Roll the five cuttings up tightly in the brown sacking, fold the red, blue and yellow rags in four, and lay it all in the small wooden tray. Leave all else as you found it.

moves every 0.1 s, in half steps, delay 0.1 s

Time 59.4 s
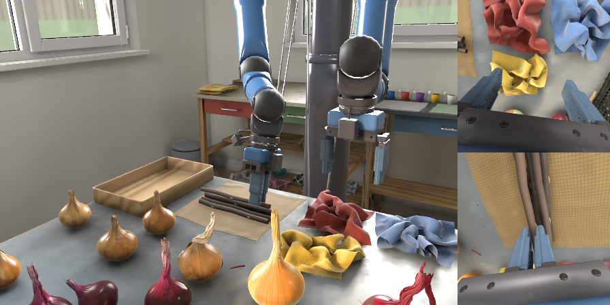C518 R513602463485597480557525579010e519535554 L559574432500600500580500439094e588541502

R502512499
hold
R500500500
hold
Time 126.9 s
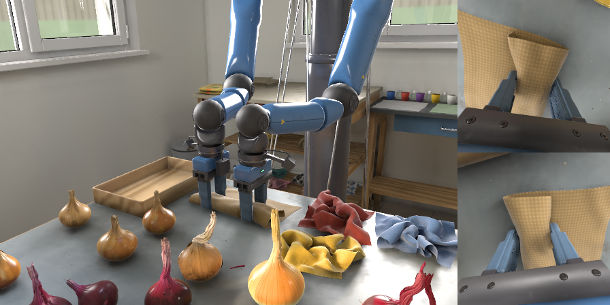C518 R486610484500600500559500581050e506549562 L511610465500600500442500419050e574552516

R501482502 L501482502
R501472502 L501470502
R501462502 L502462503
R502462503 L503462505
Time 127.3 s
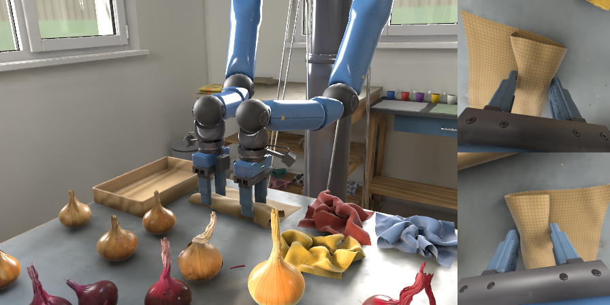C518 R486607484500600500559500581050e506549562 L512606466500600500442500419050e574552516

R503468505500498500496 L503468505500500500496
R511478514 L509480513
R522490526 L520490527
R529496538 L529496538
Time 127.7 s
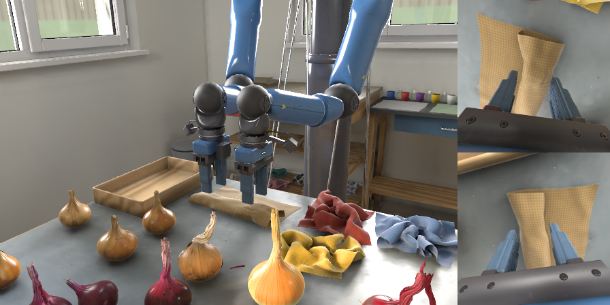C518 R488600486500600500558500581050e507550563 L513600467500600500442500419050e575553517

R535498547 L536498546500500500496
R534502545502502499496 L536504546
R530512540 L530510540502500499496
R526524533500500500496 L523522533
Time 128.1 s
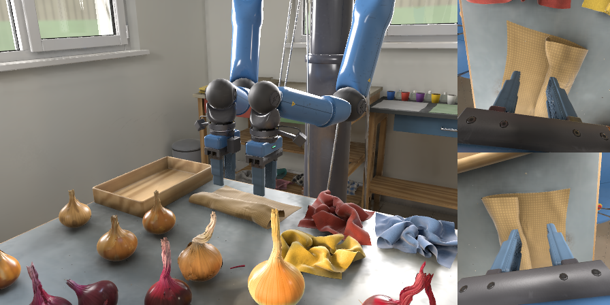C518 R495599495500600500559500581042e511554572 L520599477500600499442499419042e583556524

R523532528 L521534529500500500496
R516526521500500500496 L516528521
L508510509500500500496
R501502502502500499496
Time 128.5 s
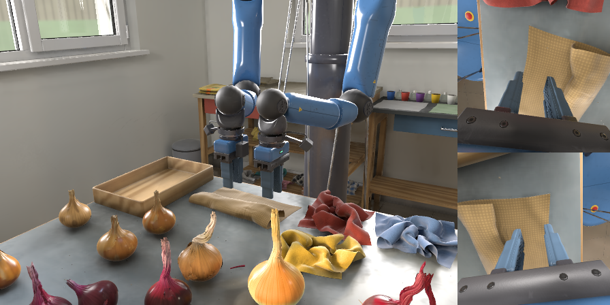C518 R499605502500600500559500581034e513557580 L524605483500600500442500419034e589559529

hold
hold
R501510502 L498510497
R502526503 L496526493
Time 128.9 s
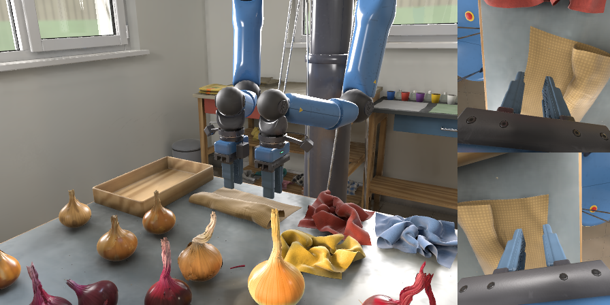C518 R500605502500600500559500581030e513557580 L525605483500600500442500419030e589559529

R502530503 L496530493
R500520500 L498522497
R499512498 L499512498
R500508500 L500506500
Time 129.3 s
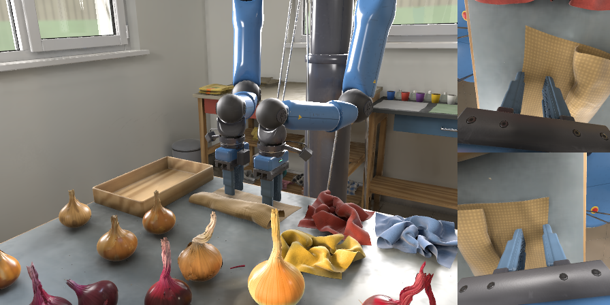C518 R500611502500600501559499581030e513557580 L524611482500600500442500419030e588558529

L500504500
hold
R500506500 L500504500
hold
R500506500500500500496 L500504500500500500495
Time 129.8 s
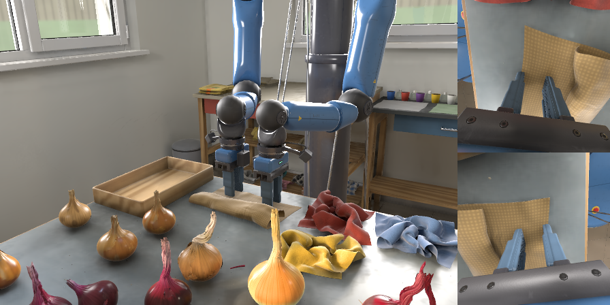C518 R500611502500600500559500581030e513557580 L524611482500600500442500419030e588558529

hold
R499506498500500500494 L499504498500500500494
R498506497 L496504498
R496506498500500500494 L497504495500500500494
R496506498 L497504495
R495506496500500500495 L497504495500500500494
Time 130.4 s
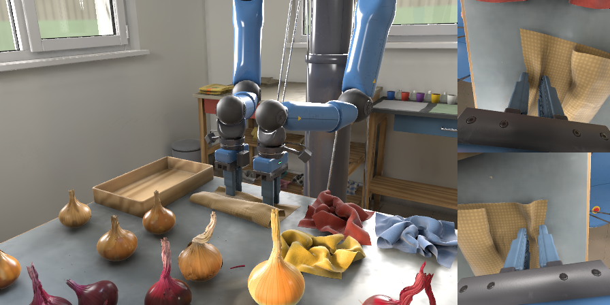C518 R500611502500600500559500581018e513557580 L523611482500600500442500419019e588558528

hold
R498506497500500500496 L497504495500500500497
R498506497 L497504495
R496506498 L497504495500500500497
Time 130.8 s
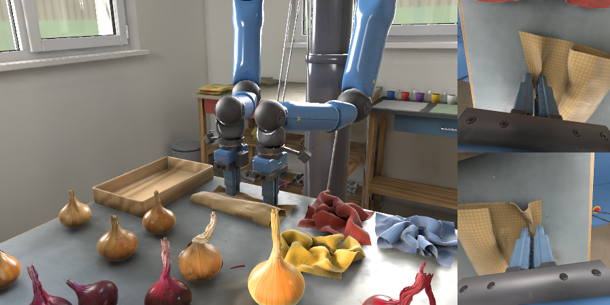C518 R499611501500600500559500581009e513556579 L523611481500600500442500419010e587558528

R495506496500500500497 L497504495
L498504497500500500497
R498506497 L498504497
R496506498 L497504495
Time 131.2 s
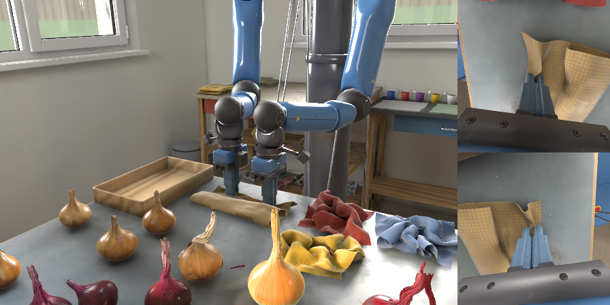C518 R498611500500600500559500581006e513556578 L522611480500600500441500419002e586558527

R496506498500500500497
R498506497500500500504
R500508500502500499504 L499504498500498500504
hold
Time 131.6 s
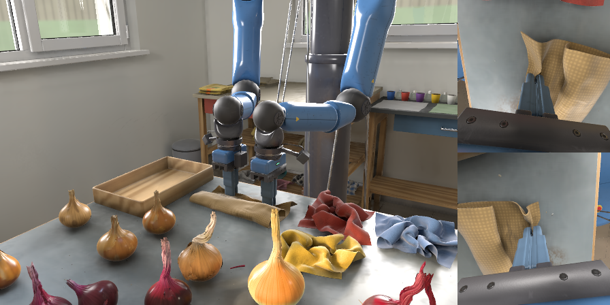C518 R498611499500600499559500581002e512556578 L522611480500600500441500419002e586558527

L502504499500500500500
hold
hold
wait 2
R497488499 L498486497
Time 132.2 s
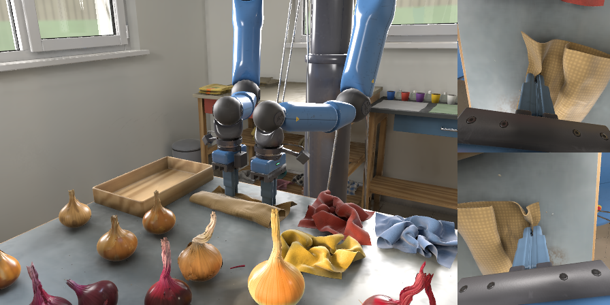C518 R498611499501600500559500581002e512556578 L522611480500600500442500419002e586558527

R493470497 L497468495
R491462489 L495462492
R490462488 L493462490
R487464484 L491464487
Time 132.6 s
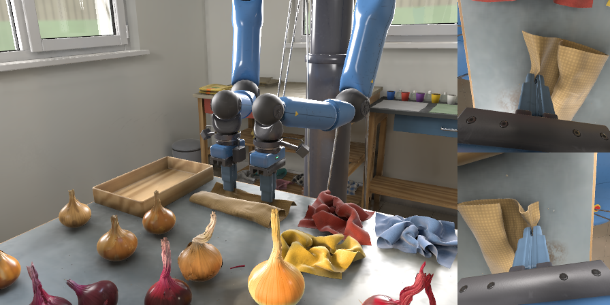C518 R497606498501600500559500581002e512556576 L521606479500600500442500419002e585557526

R485468481 L486468483
R481474479 L480474477
R480480477 L481480474
R483488478 L482486476
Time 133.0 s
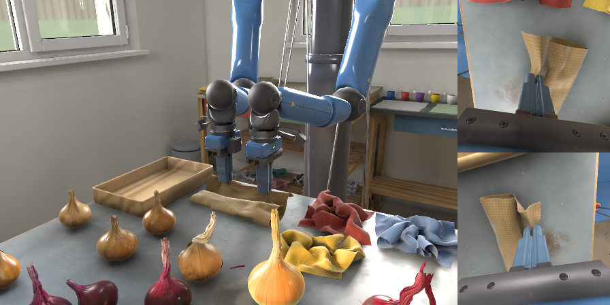C518 R494599494501600500559499581002e510553571 L518599475500600500442500419002e580556522

R484492479502500499500 L484492479502500499500
R485494481503500498500 L485496481502500496500
R485496481503500498500 L485496481502500496500
R485498481503500498500 L488498482503500498500
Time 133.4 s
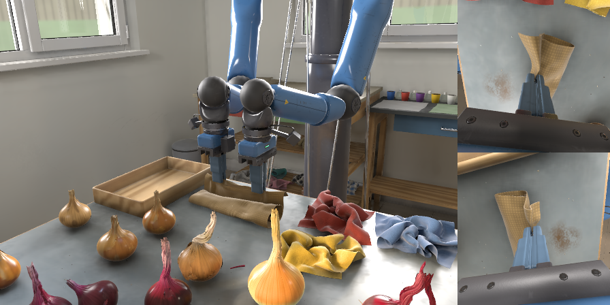C518 R490597489502600502559498581002e508550565 L514597470502600502442502419002e575553517

R486498483503500498500 L489498483503500498500
R487500484503500498500 L486498483503500498500
R487500484503500498500 L487500484503500498500
R487502484503500498500 L487502484503500498500
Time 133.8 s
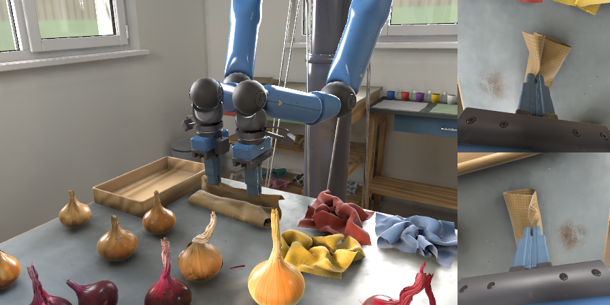C518 R487597485504600505559494581002e505547559 L511597466504600505442506419002e571550513

R489502486503500498500 L487504484503500498500
R490504488503500498500 L490504485503500498500
R490504488503500498500 L491504487502500496500
R495504492 L496502493
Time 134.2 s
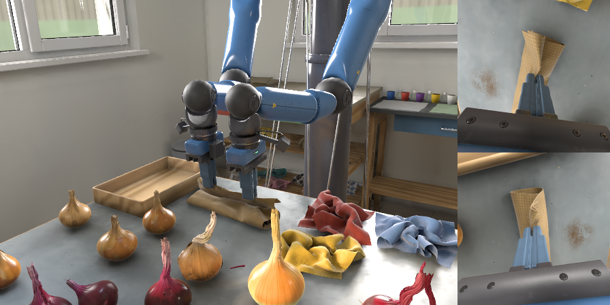C518 R484597482505600507558491581002e503544554 L509597462505600508442509419002e567547509

L499500498500500500500
hold
hold
L500498500
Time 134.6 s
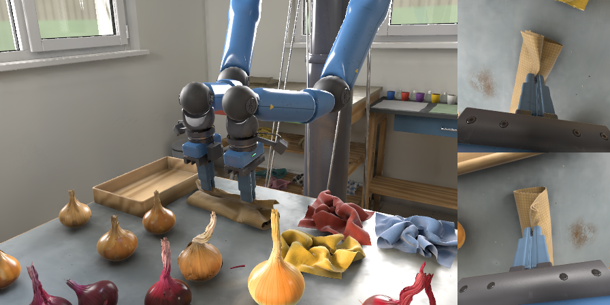C518 R484598481506599508558490581002e502542553 L508598461506599508442510419002e565546508

R498500501
R494500494 L496500493
R490500488 L490500488
R487500484 L489502486
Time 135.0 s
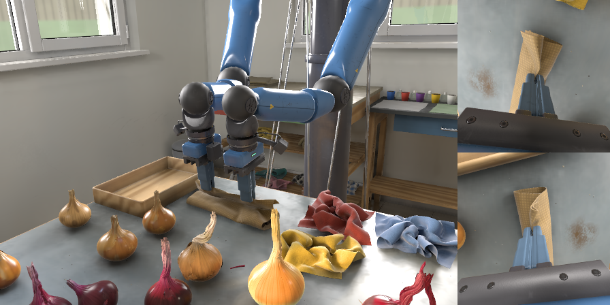C518 R483598480506599508558490581002e502542552 L508598461506599508442510419002e565545507

R487502484 L489502486
R487502484 L490502485
R489502486 L490502485
R489504486 L489502486
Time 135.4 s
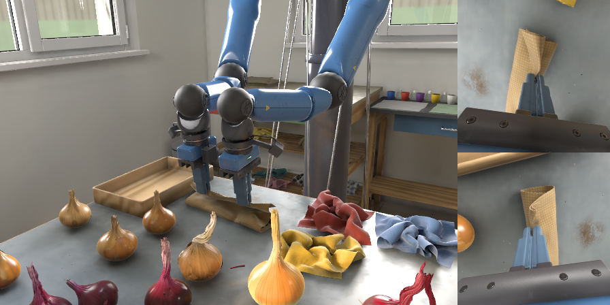C518 R480598477506599508558490581002e500538548 L505598457506599508442511419002e562543505

R489504486500500500500 L490504488
R490504488 L490506488
R491506487 L491508487
R492510488 L491508487
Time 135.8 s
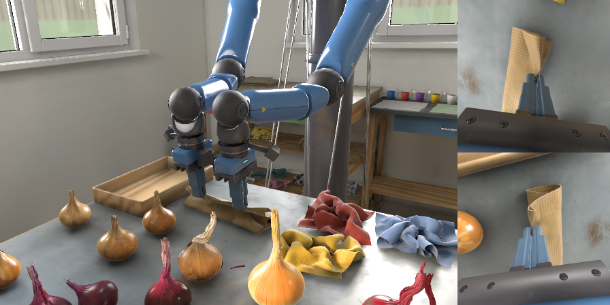C518 R478599473506599508558490581002e498535545 L503600455506599508442510419002e560540502

R491508489 L491508489
R494504494 L496504493
hold
hold
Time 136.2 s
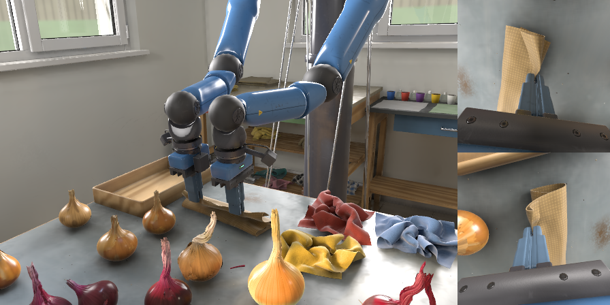C518 R476601471506599508558490581002e497532542 L501601452506599508442510419002e558537500

L501500502
hold
R500502500 L499500498
R496504493 L495504492
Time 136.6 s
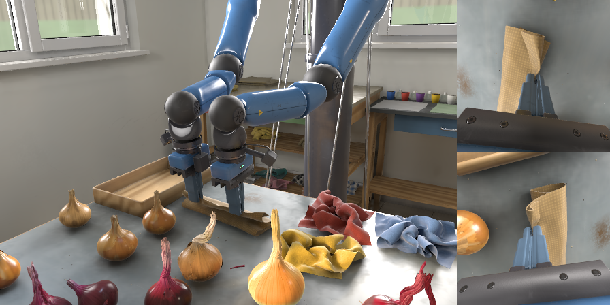C518 R476601471506599508558490581002e497532542 L501601452506599508442510419002e558537500

R491506489 L490508488
R492508491 L490508488
R495510492 L493508490
R497512495 L496510493
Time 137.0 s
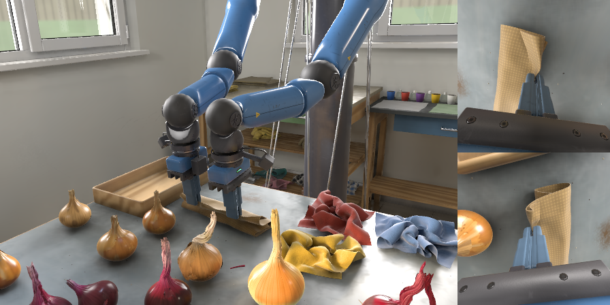C518 R475603469506599508558490581002e496528539 L499603450507599508442511419002e555534497

R496510498 L498512497
R498512501 L499512498
R500512500 L500512500
hold
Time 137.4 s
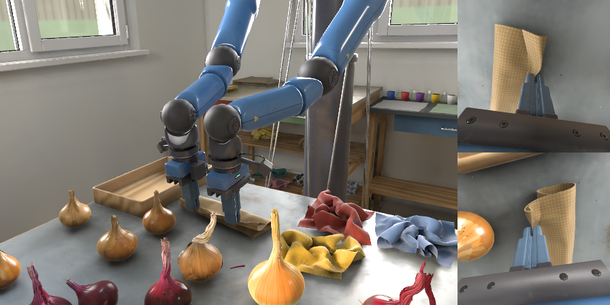C518 R474606469506599508558490581002e495526537 L499606449506599508442510419002e554532496

hold
R500500500
L500500500
hold
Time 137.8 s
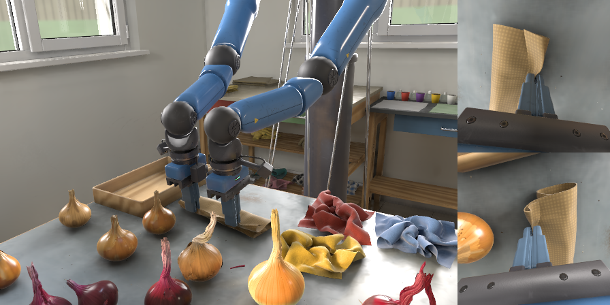C518 R474607469506599508558490581002e495525536 L499607449506599508442510419002e554532496

hold
hold
hold
R500500500500500500510 L499498498500500500510
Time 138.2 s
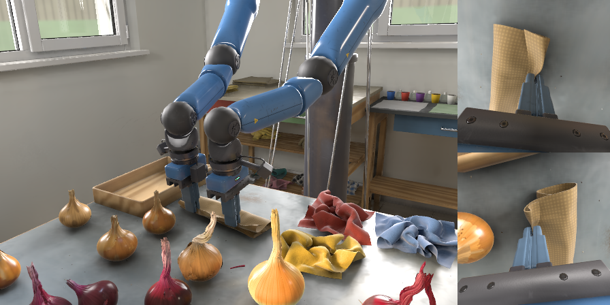C518 R474607468506599508558490581002e495525536 L499607449506599508442510419002e554532496

R499500498500500500512 L499500498500500500513
R498498497498500501500 L498500497498500501500
R496498498498500501520 L498500497498500501516
R499500498 L499498498498500501500
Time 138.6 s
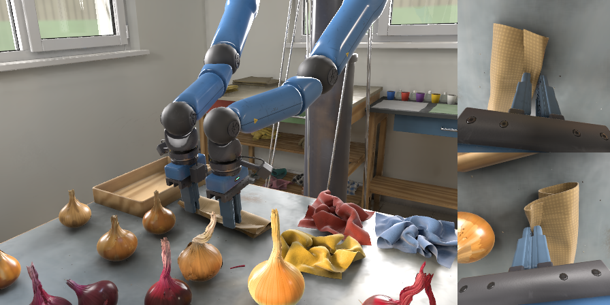C518 R474607468506600508558490581010e495524536 L498607448506600508442510419015e553531496

R499498498498500501500 L499498498498500501503
R499494498497500502500 L500496500498500501500
R500490500497500502505 L500488500497500502500
R500482500497500502500 L500480500495500503500
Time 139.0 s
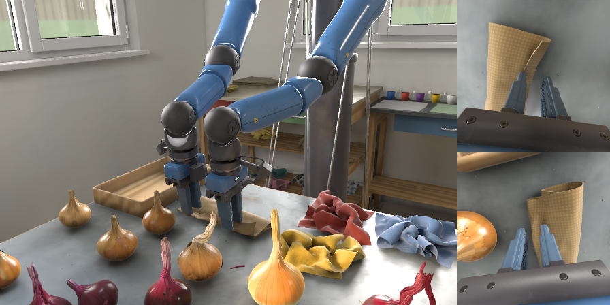C518 R474606468505600506558492581022e495526537 L498606448505600507442508419025e554532496

R500474500497500502503 L500474500497500502505
R500468500497500502500 L501470502498500504500
R501468502497500502500 L501468502498500504500
R501480502 L501480502498500501500
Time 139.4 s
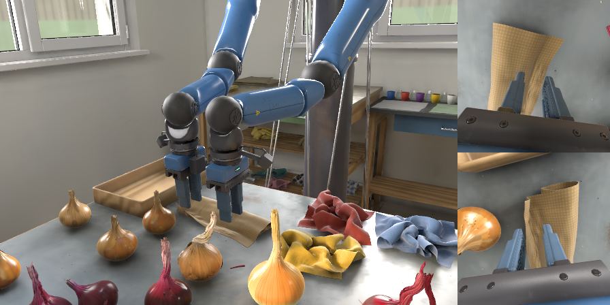C518 R474601468503600504558495581030e496530540 L498601448503600504442504419030e556535498

hold
hold
hold
R523500502499500503510 L516500506498502501512
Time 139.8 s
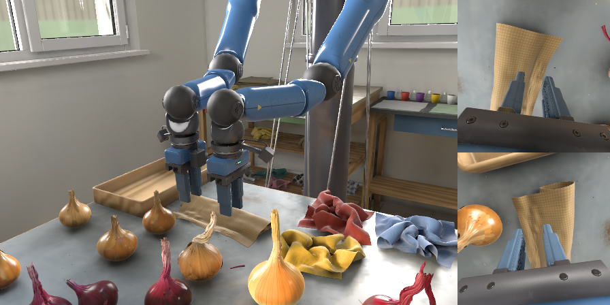C518 R474598468503600503558496581030e497531542 L498598448502600503442504419030e557536499

R545500504499502503521 L533500514498502501524
R552500507498502501500 L540500517
R547498506498502501523 L536500515498502501535
R538500504498502501500 L529502512
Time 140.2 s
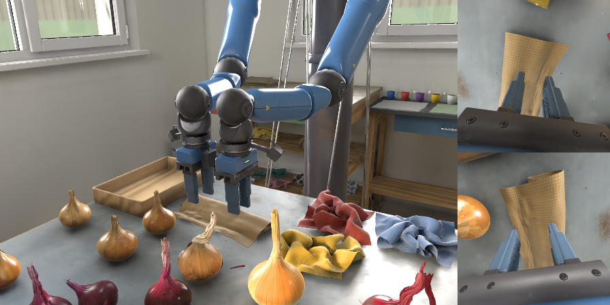C518 R483598469501600502559498580058e502536545 L505598451501600502441502419034e564543504

R530502502498502501510 L523502509498502501536
R521504503498500501500 L516502506
R514504503498500501500 L510504505498502501500
R508508502 L505510504
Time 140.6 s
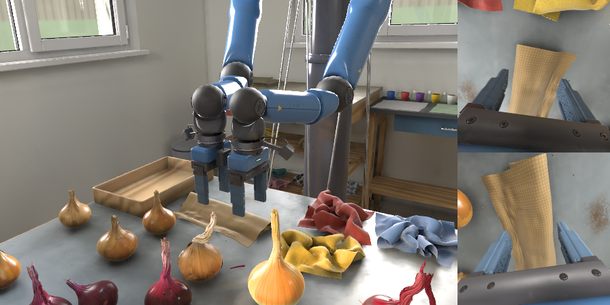C518 R488599469500600501560499580072e505538547 L509599452501600501440501420077e567546506

R503516501 L501516502
R500526500 L500524500
R500532500 L499532498
R500538500 L500540500
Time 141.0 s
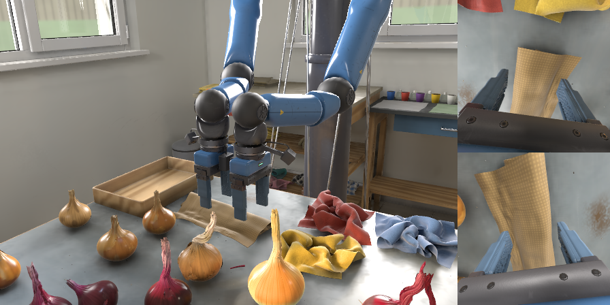C518 R489603470500600500560500580072e505539547 L510602453500600500439500420077e568547507

R500540500 L500540500
R500524500 L500524500
hold
hold
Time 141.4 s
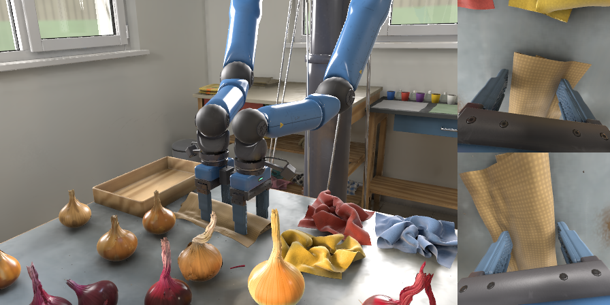C518 R489610469500600501560499580072e505538546 L509610453500600500439500420077e568546507

hold
R500500500500502500496 L501500502500500500495
hold
R501500502
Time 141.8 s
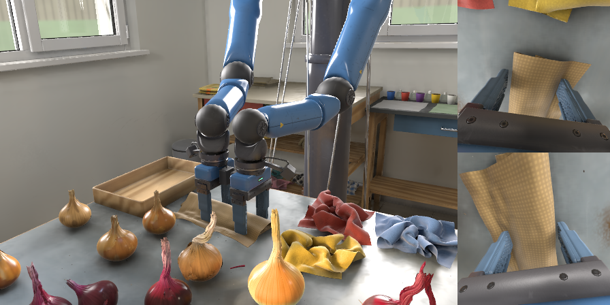C518 R489610469500600500561500579072e505538546 L510610453500600500439500420077e568546507

hold
hold
R500498500
hold
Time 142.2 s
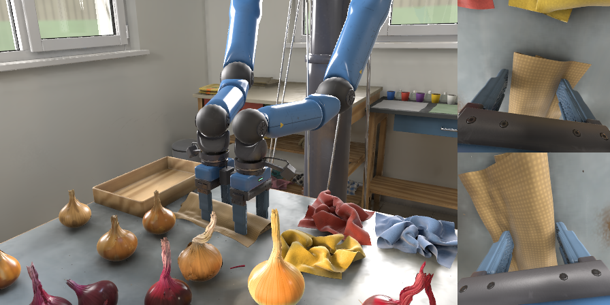C518 R489610470500600500561500579068e505538546 L510610453500600500439500420076e568547507

hold
R500500500500500500496 L501498502500500500496
hold
R501498502 L501500502
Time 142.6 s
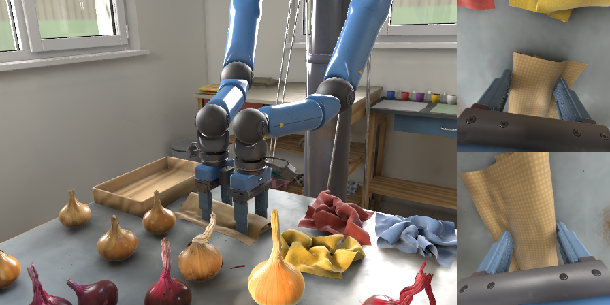C518 R489610470500600500561500579068e505538546 L510610453500600500439500420068e568547507

R501498502500500500496 L501500502500500500496
R501500502500500500496 L501500502
L501500502500500500497
hold
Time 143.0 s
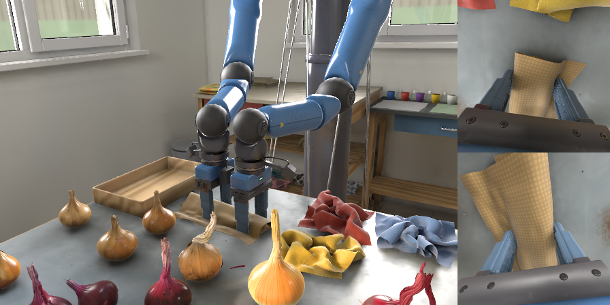C518 R489610470500600500561500579060e505538547 L510610453500600500439500420061e568547507

R501500502500500500496 L501500502500500500497
hold
L501500502
R501498502500500500496 L501500502500500500496
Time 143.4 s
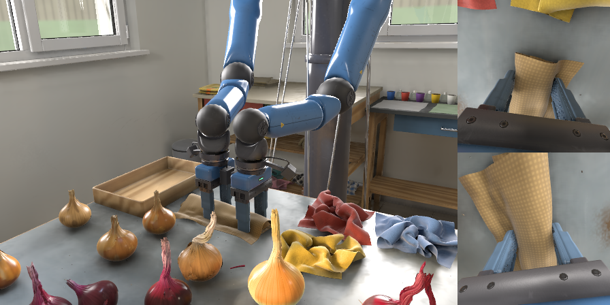C518 R489610470500600500561500579056e505538547 L510610453500600500439500420058e568547507

hold
L501500502
hold
hold
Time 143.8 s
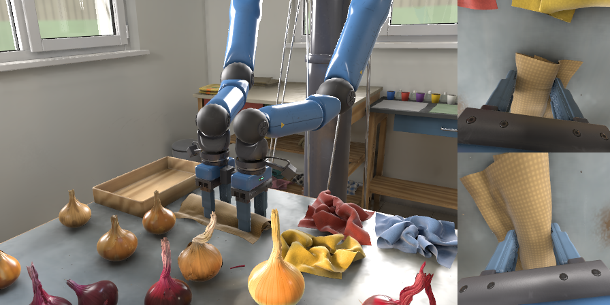C518 R490610470500600500561500579052e505539547 L510610454500600500439500421054e569547508

hold
hold
hold
hold
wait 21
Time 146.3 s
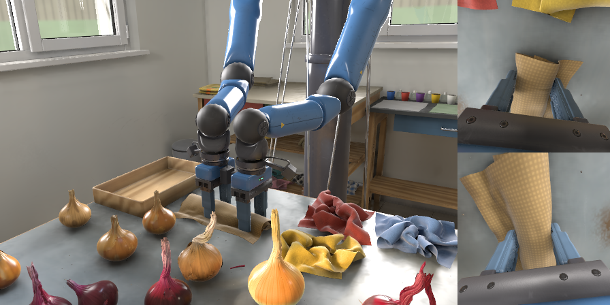C518 R490610470500600500561500579052e505539547 L510610454500600500439500420054e569547508

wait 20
R501500502500500500496 L501498502500500500496
hold
L501500502
hold
L500500500500500500497
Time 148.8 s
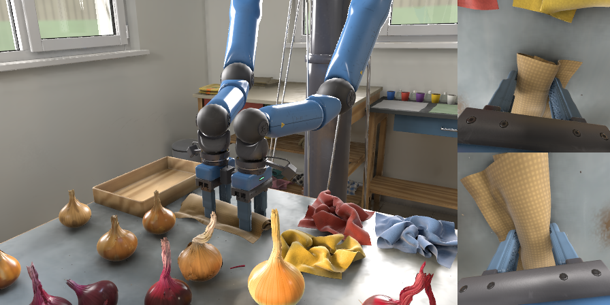C518 R490610470500600500561500579048e505539547 L510610454500600500439500421050e569547508

hold
R501500502500500500496 L500498500500500500497
L501498502
hold
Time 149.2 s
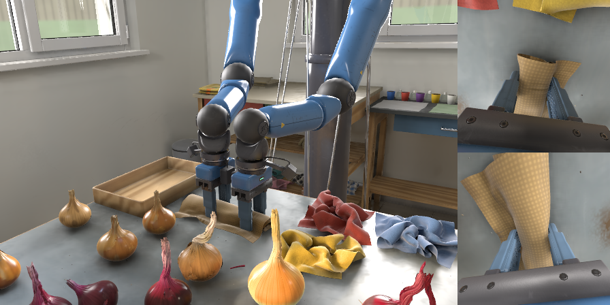C518 R490610470500600500561500579044e505539547 L510610454500600500439500421044e569547508

L501500502
R501500502500500500496 L501500502500500500496
hold
hold
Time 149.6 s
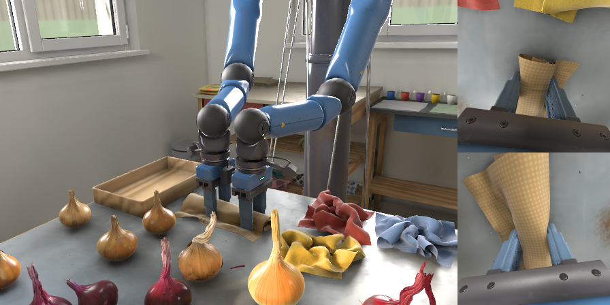C518 R490610470500600500561500579041e506539548 L510610454500600500439500420040e569547508

hold
hold
hold
hold
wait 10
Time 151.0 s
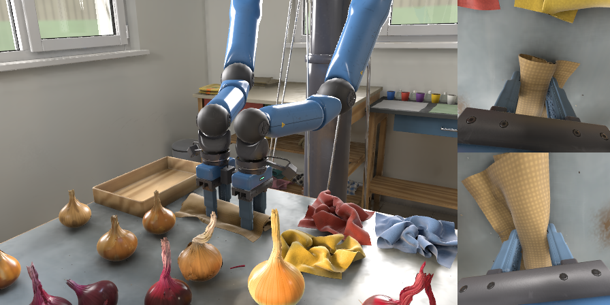C518 R490610471500600500561500579041e506539548 L510610454500600500439500420040e569547508

hold
hold
hold
hold
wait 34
